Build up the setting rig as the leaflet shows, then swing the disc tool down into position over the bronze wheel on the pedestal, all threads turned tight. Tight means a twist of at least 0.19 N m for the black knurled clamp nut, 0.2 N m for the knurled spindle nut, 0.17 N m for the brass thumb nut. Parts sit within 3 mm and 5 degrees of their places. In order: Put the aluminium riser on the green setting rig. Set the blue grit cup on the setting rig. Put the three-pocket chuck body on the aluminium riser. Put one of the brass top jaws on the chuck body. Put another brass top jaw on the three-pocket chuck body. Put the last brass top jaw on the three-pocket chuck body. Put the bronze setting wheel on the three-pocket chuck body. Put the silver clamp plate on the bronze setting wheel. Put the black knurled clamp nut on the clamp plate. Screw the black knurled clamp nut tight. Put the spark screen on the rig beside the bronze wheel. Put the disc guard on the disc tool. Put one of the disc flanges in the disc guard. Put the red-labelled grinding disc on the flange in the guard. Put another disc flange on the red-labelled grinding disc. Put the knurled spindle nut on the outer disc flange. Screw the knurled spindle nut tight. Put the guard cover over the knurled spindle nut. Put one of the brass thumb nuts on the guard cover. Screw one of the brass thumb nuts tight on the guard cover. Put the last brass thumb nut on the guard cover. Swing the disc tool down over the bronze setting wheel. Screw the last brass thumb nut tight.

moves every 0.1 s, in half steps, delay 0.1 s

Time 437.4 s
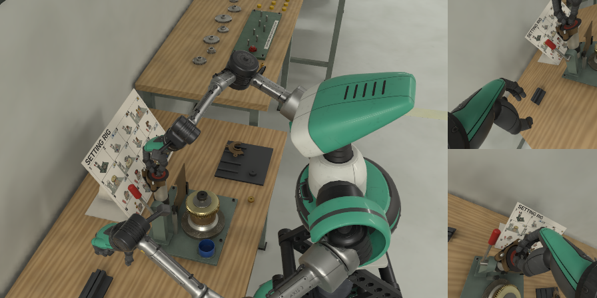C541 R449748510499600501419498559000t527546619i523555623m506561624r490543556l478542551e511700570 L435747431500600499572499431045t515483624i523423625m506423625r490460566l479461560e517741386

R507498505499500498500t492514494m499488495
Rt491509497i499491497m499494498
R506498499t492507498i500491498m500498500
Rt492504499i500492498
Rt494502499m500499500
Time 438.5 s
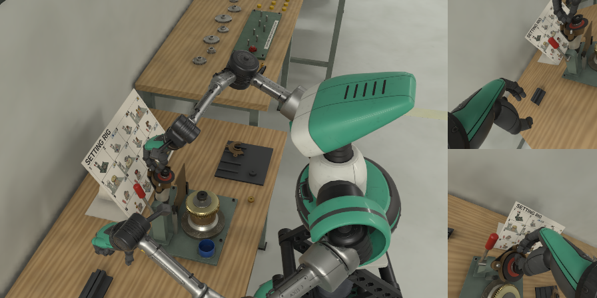C541 R449747511499600501420499559009t521540621i523559623m506569625r490541562l479540558e512700570 L435747431500600499572499431045t515483624i523423625m506423625r490460566l479461560e517741386

Rt488471503i501516503r500500502
Rt487469503i502519504
Rt487468503i503523505r500500502l500499501
Rt486465502i503525504r500500502
Rt485463501i504529504r500499501
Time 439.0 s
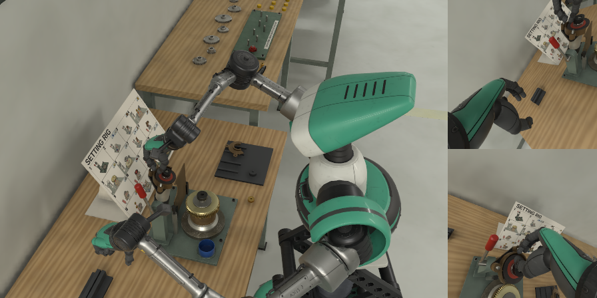C541 R449747511499600501420499560012t520536621i522557622m506569625r490541565l478539560e512700570 L435747431500600499572499431045t515483624i523423625m506423625r490460566l479461560e517741386

Rt484463501i504531504
Rt483462501i505535504
R505500501t483462501i506538504
R504492502t482461501i507540504
R504482502t481460501i507543503
R504468502t480459500i508544502
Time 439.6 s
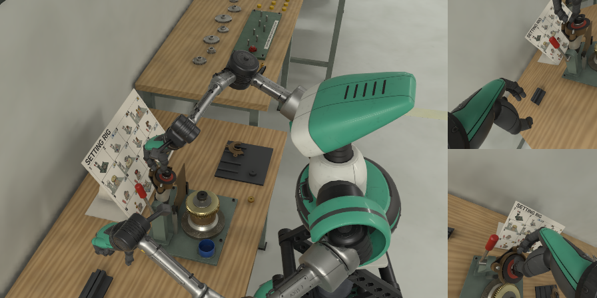C541 R450747510500600501420500560014t521534622i522557623m506569625r490540566l478539560e511700570 L435747431500600499572499431045t515483624i523423625m506423625r490460566l479461560e517741386

R502458503t478460499i508544501
R502480503t499503500i500501500
Rt511522502i496477501
Rt513525502i495474501
Rt509517500i497483499
